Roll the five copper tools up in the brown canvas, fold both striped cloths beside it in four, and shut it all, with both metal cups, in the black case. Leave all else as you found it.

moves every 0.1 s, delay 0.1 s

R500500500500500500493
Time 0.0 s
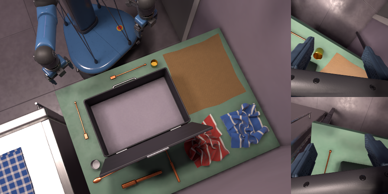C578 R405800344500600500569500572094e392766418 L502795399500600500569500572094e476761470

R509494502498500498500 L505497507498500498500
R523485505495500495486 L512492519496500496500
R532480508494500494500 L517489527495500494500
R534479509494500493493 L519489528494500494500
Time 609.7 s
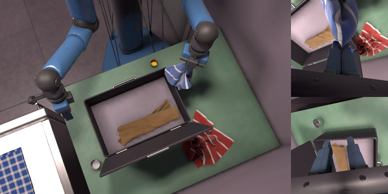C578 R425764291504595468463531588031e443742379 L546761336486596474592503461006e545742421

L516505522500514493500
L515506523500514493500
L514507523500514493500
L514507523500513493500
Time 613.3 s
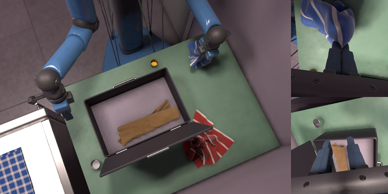C578 R425764291504595468463531588031e443742379 L571804367498600506539506408006e539741436

L505509489503500501500
L505509488502500501500
L505509488502500501500
L505509489502500501500
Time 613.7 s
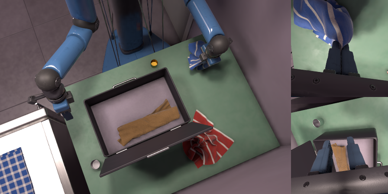C578 R425764291504595468463531588031e443742379 L573809361496599510538510408006e543742429

L505509489502500501500
L504510490502500501500
L503510491503500501500
L504509491502500501500
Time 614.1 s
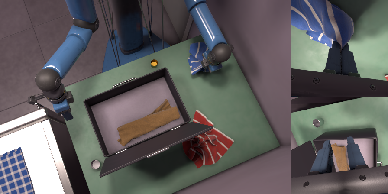C578 R425764291504595468463531588031e443742379 L575813357495599513538514409006e546742421

L504509491502500501500
L504510491
L504510491502500500500
L503510491502500501500
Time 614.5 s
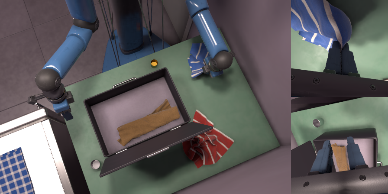C578 R425764291504595468463531587031e443742379 L577818353494598516538518409006e549742415

L503510492502500501500
L503509493
L503509493501500500500
L503509494502500501500
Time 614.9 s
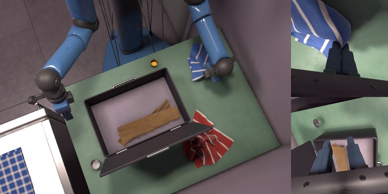C578 R425764291504595468463531588031e443742379 L578822349493598519538520410006e552741408

L503509494
L503509493501500501500
L503509493
L503509493502500500500
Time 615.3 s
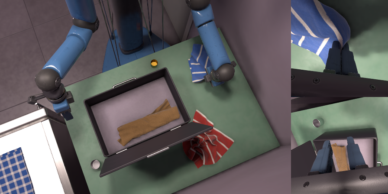C578 R425764291504595468463531588031e443742379 L579826346491597521537523410006e555739402

L502508495
L501504497
hold
hold
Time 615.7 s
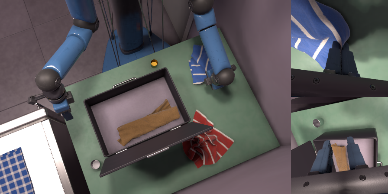C578 R425764290504595468463531588031e443742379 L580829345491597523537524411006e556738398

hold
hold
hold
hold
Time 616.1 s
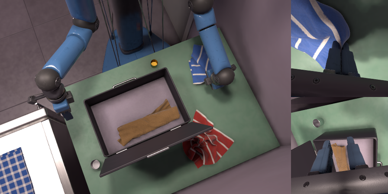C578 R425764291504595468463531588031e443742379 L580829345491597523538524411006e556738398

hold
hold
hold
hold
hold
